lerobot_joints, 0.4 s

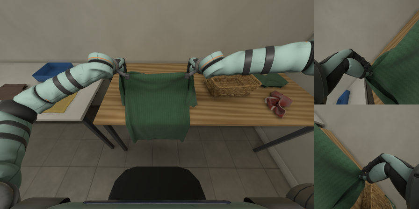R joints 103 64 -102 111 52 -61 109, 582 -169 323, 38 0 -93, 92 10 38, 0, tips 17 30 105, 18 42 106, 4 37 105. L joints 61 54 -46 111 55 -88 85, 580 170 323, 38 1 -92, -92 8 -38, 0, tips 10 -30 105, 18 -42 105, 3 -44 108. Torso joints 322. Base. Head 0 48. Camera 99 0 647, 63 0 -78, 0 -100 0
{"right_j1.pos": 103.0, "right_j2.pos": 64.3, "right_j3.pos": -102.4, "right_j4.pos": 111.1, "right_j5.pos": 51.5, "right_j6.pos": -60.8, "right_j7.pos": 109.4, "right_grip.pos": 0, "right_thumb_x.pos": 16.6, "right_thumb_y.pos": 29.7, "right_thumb_z.pos": 104.6, "right_index_x.pos": 18.2, "right_index_y.pos": 42.4, "right_index_z.pos": 105.6, "right_middle_x.pos": 3.6, "right_middle_y.pos": 37.3, "right_middle_z.pos": 105.3, "left_j1.pos": 60.6, "left_j2.pos": 53.9, "left_j3.pos": -45.6, "left_j4.pos": 111.1, "left_j5.pos": 54.6, "left_j6.pos": -87.7, "left_j7.pos": 85.2, "left_grip.pos": 1, "left_thumb_x.pos": 10.1, "left_thumb_y.pos": -30.2, "left_thumb_z.pos": 104.9, "left_index_x.pos": 17.9, "left_index_y.pos": -42.3, "left_index_z.pos": 105.5, "left_middle_x.pos": 3.1, "left_middle_y.pos": -44.0, "left_middle_z.pos": 108.0, "t1.pos": 322.5, "forward.pos": 0.0, "left.pos": 0.0, "turn_left.pos": 0.0, "pan.pos": -0.1, "tilt.pos": 48.0}

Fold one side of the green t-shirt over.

{"right_j1.pos": 92.3, "right_j2.pos": 57.2, "right_j3.pos": -100.4, "right_j4.pos": 100.2, "right_j5.pos": 35.2, "right_j6.pos": -57.2, "right_j7.pos": 114.7, "right_grip.pos": 0, "right_thumb_x.pos": 17.7, "right_thumb_y.pos": 65.0, "right_thumb_z.pos": 84.9, "right_index_x.pos": 13.9, "right_index_y.pos": 16.2, "right_index_z.pos": 89.5, "right_middle_x.pos": 4.8, "right_middle_y.pos": 25.7, "right_middle_z.pos": 97.4, "left_j1.pos": 56.0, "left_j2.pos": 48.2, "left_j3.pos": -48.7, "left_j4.pos": 100.5, "left_j5.pos": 36.5, "left_j6.pos": -72.8, "left_j7.pos": 81.2, "left_grip.pos": 0, "left_thumb_x.pos": 17.6, "left_thumb_y.pos": -68.0, "left_thumb_z.pos": 83.1, "left_index_x.pos": 14.9, "left_index_y.pos": -18.9, "left_index_z.pos": 91.9, "left_middle_x.pos": 4.8, "left_middle_y.pos": -26.6, "left_middle_z.pos": 97.7, "t1.pos": 321.9, "forward.pos": 0.1, "left.pos": 0.0, "turn_left.pos": 0.0, "pan.pos": -0.1, "tilt.pos": 47.9}
